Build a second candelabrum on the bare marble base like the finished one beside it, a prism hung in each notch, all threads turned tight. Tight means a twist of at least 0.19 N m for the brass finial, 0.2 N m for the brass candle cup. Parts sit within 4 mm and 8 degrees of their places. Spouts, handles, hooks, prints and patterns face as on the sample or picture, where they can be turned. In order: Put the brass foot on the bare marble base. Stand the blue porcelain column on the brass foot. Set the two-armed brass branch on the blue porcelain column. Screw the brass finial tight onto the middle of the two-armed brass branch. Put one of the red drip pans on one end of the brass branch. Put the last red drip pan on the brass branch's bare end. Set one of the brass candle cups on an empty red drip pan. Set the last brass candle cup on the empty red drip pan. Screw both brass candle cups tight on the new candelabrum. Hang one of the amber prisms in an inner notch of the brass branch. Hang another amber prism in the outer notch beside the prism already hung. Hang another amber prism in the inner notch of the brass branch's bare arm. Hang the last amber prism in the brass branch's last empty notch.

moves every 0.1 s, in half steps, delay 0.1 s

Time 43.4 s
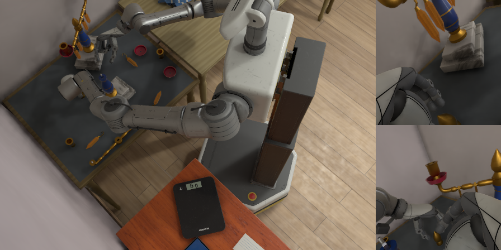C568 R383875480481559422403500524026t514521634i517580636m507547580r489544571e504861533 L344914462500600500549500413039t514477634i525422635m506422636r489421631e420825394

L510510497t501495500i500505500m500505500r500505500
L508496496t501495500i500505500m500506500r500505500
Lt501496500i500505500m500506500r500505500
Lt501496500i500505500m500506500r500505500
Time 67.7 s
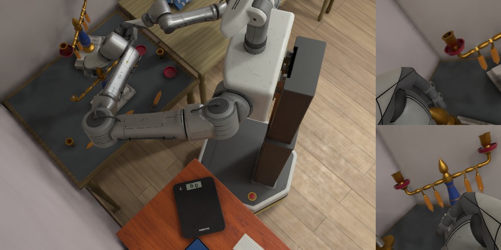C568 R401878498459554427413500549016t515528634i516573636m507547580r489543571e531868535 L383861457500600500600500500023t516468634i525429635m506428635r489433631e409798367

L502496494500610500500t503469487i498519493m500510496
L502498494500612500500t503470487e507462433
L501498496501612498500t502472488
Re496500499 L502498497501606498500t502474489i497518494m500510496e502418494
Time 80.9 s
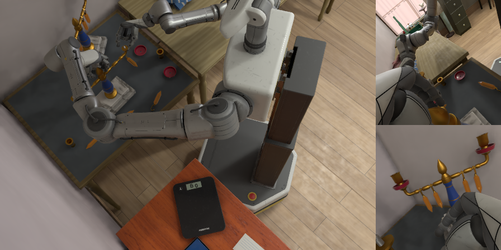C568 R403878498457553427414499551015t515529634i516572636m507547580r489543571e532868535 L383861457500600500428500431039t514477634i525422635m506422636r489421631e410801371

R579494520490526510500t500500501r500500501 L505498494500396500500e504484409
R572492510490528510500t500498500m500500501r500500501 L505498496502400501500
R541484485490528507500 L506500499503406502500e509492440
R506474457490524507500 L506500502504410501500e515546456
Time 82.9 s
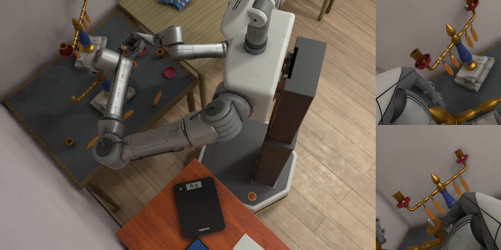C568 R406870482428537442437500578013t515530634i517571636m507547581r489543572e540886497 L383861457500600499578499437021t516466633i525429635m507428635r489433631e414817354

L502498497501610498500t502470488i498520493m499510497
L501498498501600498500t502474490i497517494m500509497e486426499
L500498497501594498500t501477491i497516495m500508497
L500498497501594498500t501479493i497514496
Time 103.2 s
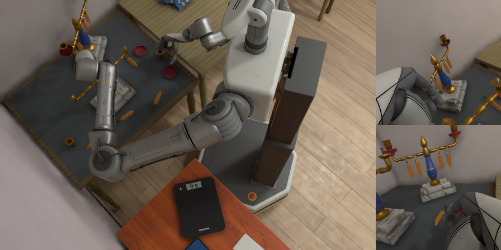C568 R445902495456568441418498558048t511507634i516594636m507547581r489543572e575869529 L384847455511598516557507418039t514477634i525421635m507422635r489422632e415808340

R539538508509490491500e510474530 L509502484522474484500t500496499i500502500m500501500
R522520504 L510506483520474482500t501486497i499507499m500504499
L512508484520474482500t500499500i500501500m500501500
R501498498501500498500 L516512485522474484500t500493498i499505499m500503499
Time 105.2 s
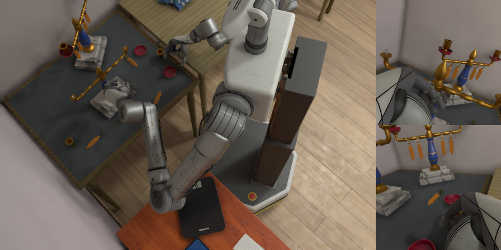C568 R454911497465574443414500552048t511507634i516594636m507547581r489543572e578863534 L404868446515564575598500480029t515472634i524427636m507426636r489425632e455860324

R502500497
hold
R501498498
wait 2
R492518484t500499500i500501500
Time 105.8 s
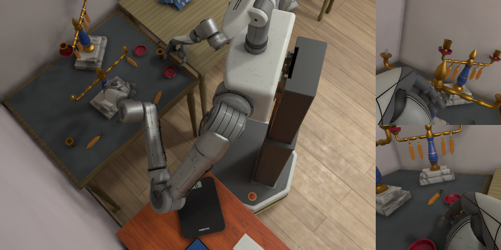C568 R454911497465574443414500552048t511507634i516594636m507547581r489543572e578863534 L404868446515564575598500480029t515472634i524427636m507426636r489425632e455860324

R484538468t500504500i500496500m500500499r500500499
R480542463t500500499i500500499
R482536467t500501500i500499500
R489524477t500506500i500494500m500500499r500500499
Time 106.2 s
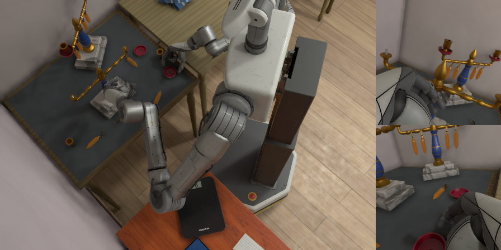C568 R450919491465574443414500552046t512508634i516593635m507547580r489543571e575869528 L404868446515564575598500480029t515472634i524427636m507426636r489425632e455860324

R497510490t501503500i500496500m500500501r500500501
R501502498t501503500i500495500m500500501r500500501
Rt501503500i500495500
hold
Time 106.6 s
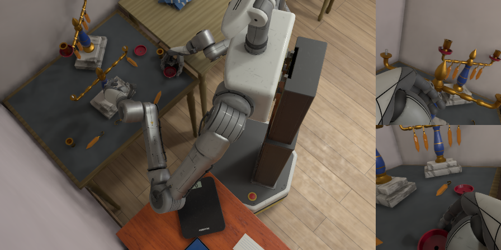C568 R449921489465574443414500552039t512512634i516587636m507547580r489543572e574872524 L404868446515564575598500480029t515472634i524427636m507426636r489425632e455860324

Rt500499500i500499500
Rt500504500i500496500m500500499r500500499
Rt500509500i500491499m500500496r500500497
Rt501512499i501489499
Rt500511499m500500497r500500497
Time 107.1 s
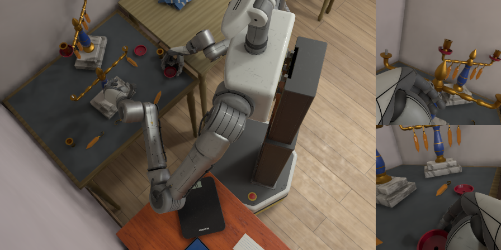C568 R449921489465574443414500552037t512513634i516585636m507547579r489544570e574872524 L404868446515564575598500480029t515472634i524427636m507426636r489425632e455860324

Rt500512499i501489499m500500497r500500497
Rt500512499i501489499m500500497r500500497
Rt500512499m500500497r500500497
R501492498t500512499m500500497r500501497
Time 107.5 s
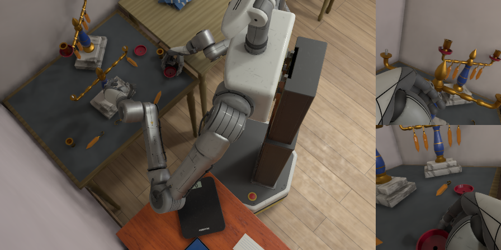C568 R449921489465574443414500552035t513514634i516584635m507547574r489544566e574872524 L404868446515564575598500480029t515472634i524427636m507426636r489425632e455860324

R501466498t500512499m500500497r500501497
R497438500t500512499m500500497r500501497
R488422503500498500500t500512499m500500497e480478548
R476416505t500512499m500501498r500501498e464476556
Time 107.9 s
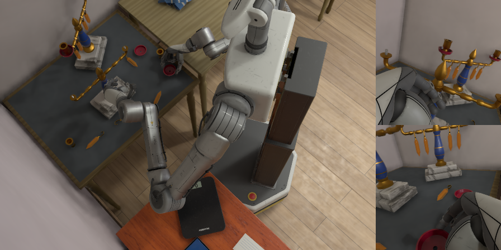C568 R449914489465574443415500552035t513514634i517584636m507547571r489545562e574870527 L404868446515564575598500480029t515472634i524427636m507426636r489425632e455860324

R465410507500496500500t500512499m500501498e449474557
R454404509t500512499m500501499r500502499e436472557
R450402511500496500500t500512499e426468558
R450402511t500512499e423466555
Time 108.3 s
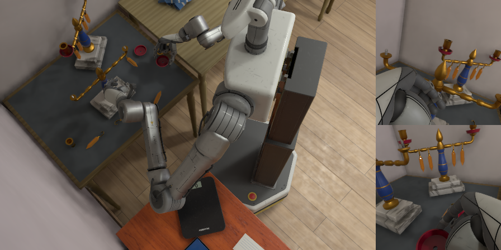C568 R440893491467574442413500550036t513514634i517584636m507548568r489547560e559863541 L404868446515564575598500480029t515472634i524427636m507426636r489425632e455860324

R451402509499496502500t500512498e422460552
R450400508t500512498 L503498500
R449400510500496500500t500511499
R449402510t500511499i501488498
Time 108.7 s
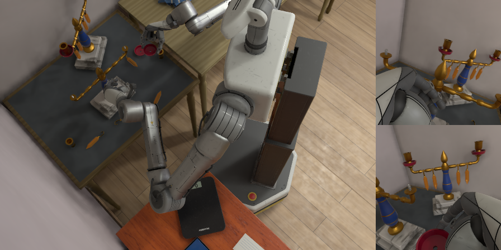C568 R431875493468574441412500548035t513515634i517584636m507548568r489547560e547857549 L404868446515564575598500480029t515472634i524427636m507426636r489425632e455860324

R447404508502496501500t500512499i501488498
R444408502502496501500t500512499
R439428485500492500500t500513499
R438456470500490500500t500513499e414472497
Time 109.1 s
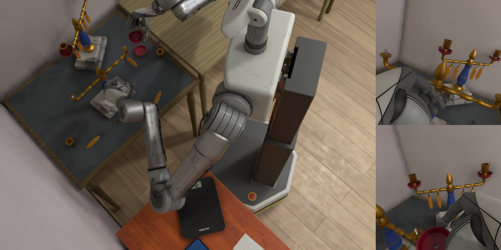C568 R419854494469574441411500546033t513516634i517581635m507548568r489547560e530846556 L404868446515564575598500480029t515472634i524427636m507426636r489425632e455860324

R451492459500490500500t500512498e435494485
R471520459500492500500t500512498e460514476
R487520473t500512498e481518481
R499506492t500512499e496510492
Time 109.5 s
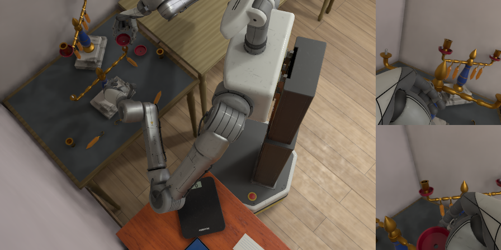C568 R408852487475574438408501539033t513516634i517581635m507548568r489547560e516844554 L404868446515564575598500480029t515472634i524427636m507426636r489425632e455860324

Rt500512499e500504497
Rt500512499
R501500498t500512498
R501504498t500512498
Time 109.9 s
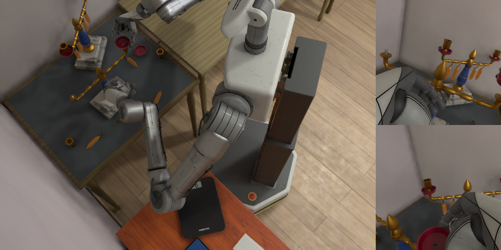C568 R407853486474574438408500539033t513516634i517581635m507548568r489547560e515845553 L404868446515564575598500480029t515472634i524427636m507426636r489425632e455860324

R504508498501500498500t500512498
R506508499502500497500t499512499
R504508498504500495500t499512499
R503508500t499512499
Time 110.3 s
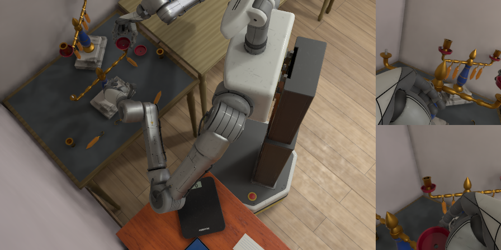C568 R408854486475575439408501539033t513516634i517581635m507548568r489547560e515846553 L404868446515564575598500480029t515472634i524427636m507426636r489425632e455860324

R501510498t499513498
R503510500t499512498
R503508500t499512498
R503508500t499512499
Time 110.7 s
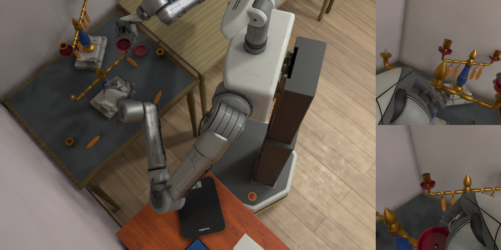C568 R408857486476576440408502539033t513516634i517581635m507548568r489547560e515846552 L404868446515564575598500480029t515472634i524427636m507426636r489425632e455860324

R501508498t499512499
R501510498t499512499
R503510500t499512498
Rt499512498
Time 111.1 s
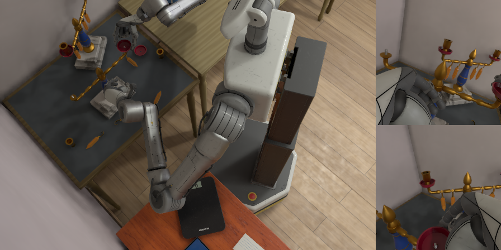C568 R408859486476576440408502539033t513516634i517581635m507548568r489547560e516847552 L404868446515564575598500480029t515472634i524427636m507426636r489425632e455860324

Rt499512498
Rt499511499
R501498498t499511499
Rt499511499
Rt499509499i501491499 L500500497
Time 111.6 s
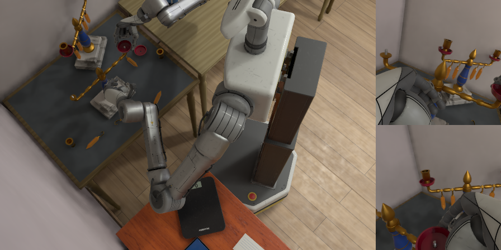C568 R408860486476576440408502539032t513517634i517581635m507548568r489547560e516848551 L404868446515564575598500480029t515472634i524427636m507426636r489425632e455860324

Rt499503500i500497500 L486504478503496500500
R503496500t500499500i500501500 L470512453506490499500
R504496498 L460518436507488500500
Ri500501500 L453520429507486500500e527492460
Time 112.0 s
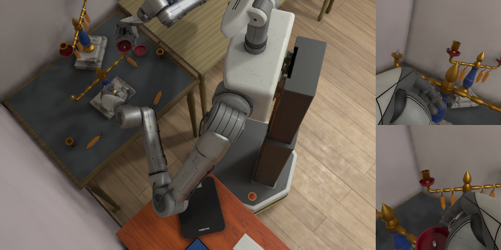C568 R408860486476576440408502539034t513515634i517583635m507548568r489547560e516848552 L398871438511562578599500486029t515472634i524427636m507426636r489425632e460860318

R502500497t500499500 L450520426507486500500
Rt499497500i500502500 L450520429507486500500
R503500500t499494500i500508500m500499503r500499503 L452520430508484499500
R504496501t499492500i500511500m500499507r500499505 L453518432507484500500
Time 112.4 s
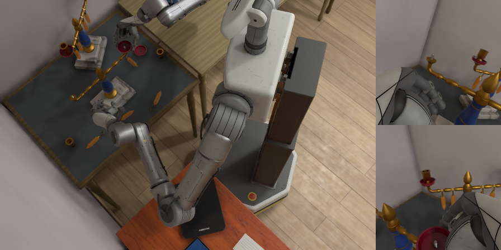C568 R408860485476576440408502539039t512512634i517586635m507548569r489547561e516848551 L387875422503557582600500496029t515472634i524427636m507426636r489425632e466858311

R505472514t499495500i500508500m500498508r500499506 L461514442506488499500
R504450528t500501500i500501500m500500507r500499506e496458529 L472512457504490501500
R507480545500502500500t500499500i500501500m500500505r500498505 L485506477
R513528557499504502500t500499500r500498504
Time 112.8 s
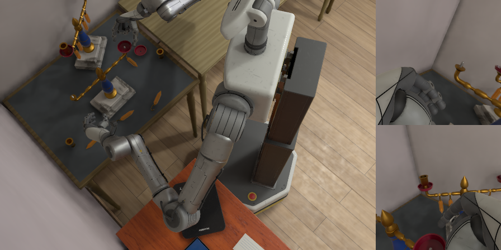C568 R408854489476576440408502539045t512509634i517593635m507547577r489545568e516844554 L380878413497554584600500503029t515472634i524427636m507426636r489425632e468857308

R517564559499506502500m500500502 L502496501500500500500
R518580557499508502500
R517586555499508502500
R516588553500508503500
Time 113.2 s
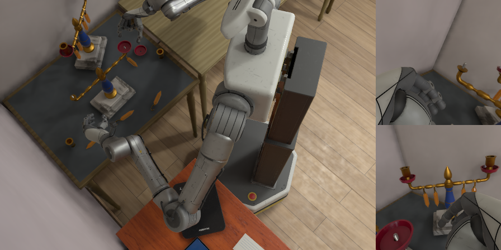C568 R411868502473575440410502543047t512507634i517594635m507547580r489543571e527846556 L380878413497554584600500503029t515472634i524427636m507426636r489425632e469857308

R516588553500508503500
R517586552500508500500e538520488
R518586553500508500500e533516489
R517586555500508503500
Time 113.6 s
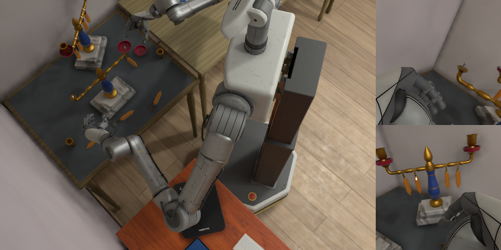C568 R414887514469575442412501548047t512507634i517594635m507547580r489543571e538852554 L380878413497554584600500503029t515472634i524427636m507426636r489425632e469857308

R516586553500506503500
R515582551499506502500
R514570542499506502500
R511554533502506501500
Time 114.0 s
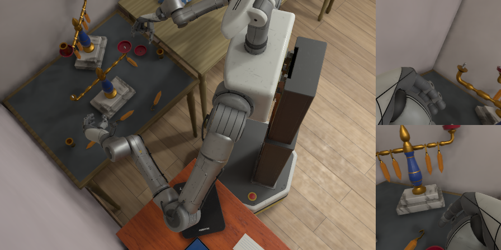C568 R417906525466574442414501552047t511507634i517594635m507547580r489543571e543855551 L380878413497554584600500503029t515472634i524427636m507426636r489425632e469857308

R507528517
R503508507
hold
hold
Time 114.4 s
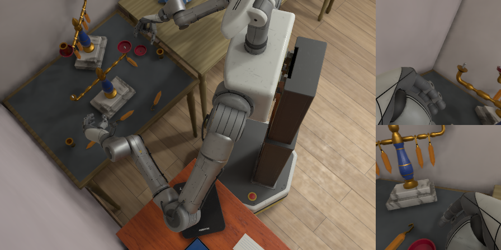C568 R418911529464574444415500553047t511507634i517594635m507547580r489543571e544857549 L380878413497554584600500503029t515472634i524427636m507426636r489425632e469857308

hold
hold
R493516483i500499500
R484536468t500504500i500495500m500500499
R480542463500502500500t500500499i499500500m500500501 L501500498
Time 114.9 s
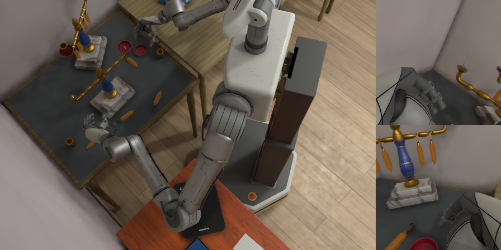C568 R416914526464574443415500553047t512507634i517594635m507547580r489543571e544859547 L380878413497554584600500503029t515472634i524427636m507426636r489425632e469857308

R482536467t500502500i500497500m500500501
R489524477t500507500i500493500m500500498r500500498
R497510490t500503501i500497500m500500499r500500501
Rt501503500i500497500m500500501r500500501
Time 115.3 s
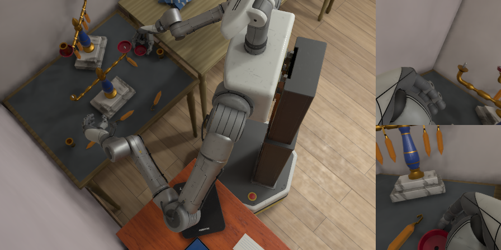C568 R413921520464574444416500554039t512513634i516587636m507547579r489543570e539866540 L380878413497554584600500503029t515472634i524427636m507426636r489425632e469857308

Rt500502500i500495500m500500501
Rt500502500i500495500
R500498500t500498500i500499500
Rt500504500i500496500m500500499r500500499
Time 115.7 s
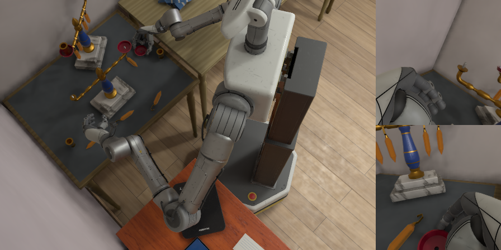C568 R413921521464574444416500554037t512513634i516585636m507547580r489543571e539866539 L380878413497554584600500503029t515472634i524427636m507426636r489425632e469857308

Rt500509499i501492499m500500497r500500497
Rt501512499i501490499m500500496
Rt500511499r500500497
Rt501512499i501488498m500500497r500500497
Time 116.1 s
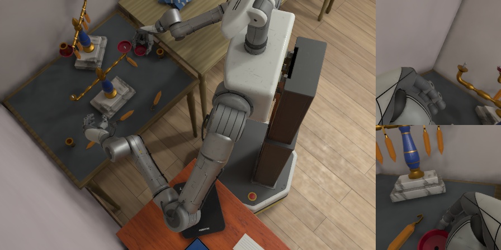C568 R413921521464574444416500554035t513515634i516584636m507547576r489543568e539866539 L380878413497554584600500503029t515472634i524427636m507426636r489425632e469857308

Rt501512499m500500497r500500497
Rt501512499m500500497r500500497
R503494500t501512499m500500497r500501497
R503468500t501512499m500500497r500501497
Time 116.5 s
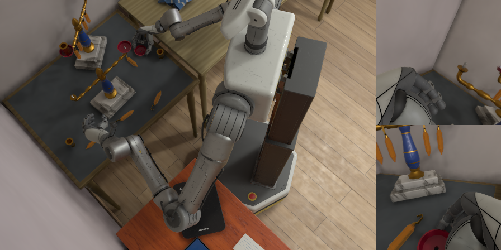C568 R413921521464574444416500554034t513514634i516583635m507547572r489544564e539866539 L380878413497554584600500503029t515472634i524427636m507426636r489425632e469857308

R500440497t501512499m500500497r500501497
R490426490500498500500t501513499m500500497r500501498
R481422481t501513499m500501498e477474528
R468418472500496500500t501513499r500502499
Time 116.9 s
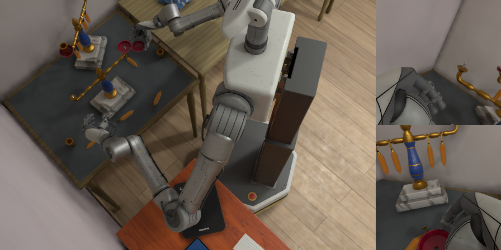C568 R411909519464574444416500554035t513514634i516583635m507547569r489545561e540863542 L380878413497554584600500503029t515472634i524427636m507426636r489425632e469857308

R458416462t501512499m500501499
R455414457500494500500t501512499
R455414457497494500500t501512499
R456414458500494500500t501512499
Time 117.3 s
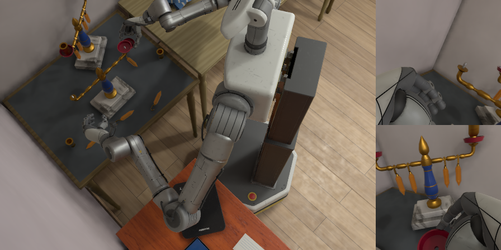C568 R402891511466574443414500551035t513515634i516583635m507548568r489547560e530859546 L379878413497554584600500503029t515472634i524427636m507426636r489425632e469857308

R456414458500494500500t501512499
R455414460t501512499
R455414460500496500500t501512499e427466502
R455412457500494500500t501512499e426460500
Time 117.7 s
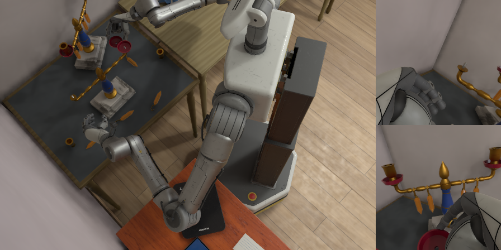C568 R391871501468574441412500548035t513515634i516583635m507548568r489547560e513852547 L380878413497554584600500503029t515472634i524427636m507426636r489425632e469858308

R455412457t501512499e426460496
R456414458499496502500t501512499
R456416458500494500500t501512499
R454418454500494500500t501512499
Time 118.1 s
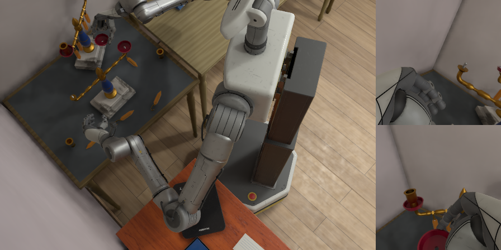C568 R381852492471574440410500544035t513515634i516583635m507548568r489547560e497843545 L380878413497554584600500503029t515472634i524427636m507426636r489425632e469857308

R453424446500494500500t501512499
R454438434499494502500t501512499
R455452425502494501500t501512499
R459470413502492501500t501512499
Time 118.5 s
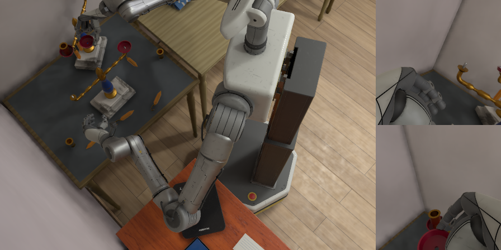C568 R370839478474574439408500540035t513515634i516583635m507548568r489547560e481835538 L380878413497554584600500503029t515472634i524427636m507426636r489425632e469857308

R464488407499492502500t501512499e441486442
R471510404499492502500t501512499e452496440
R477524406500492503500t501512499
R478532408499492502500t501512499
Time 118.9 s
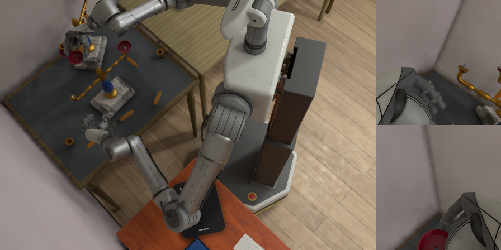C568 R364840460477574437406500534035t513515634i516583635m507548568r489547560e473834528 L379878412497554584600500503029t515472634i524427636m507426636r489425632e469857308

R480538409500494500500t501512499
R481540410500494500500t501512499
R483538414499494502500t501512499
R487530426499494502500t501512499
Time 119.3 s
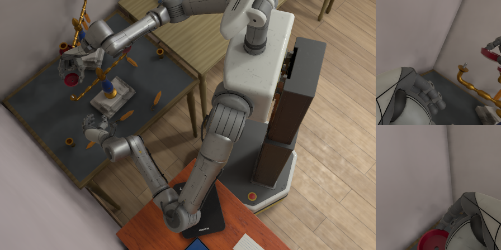C568 R358849437481574436404501529035t513515634i516583635m507548568r489547560e465837510 L379878412497554584600500503029t515472634i524427636m507426636r489425632e469857308

R490522446500496503500t501512499e483498458
R497512473t501512499e489496477
R503502492500500500500t501512499e497498490
Rt501512499
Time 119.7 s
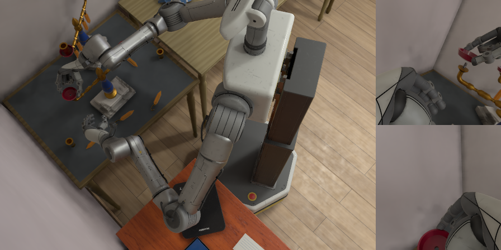C568 R357853429482574436404500527035t513515634i516583635m507548568r489547560e463837504 L379878412497554584600500503029t515472634i524427636m507426636r489425632e469857308

Rt501512499
Rt501512499
Rt501512499
R502498504t501512499
Rt501512499
Rt501512499i501489499
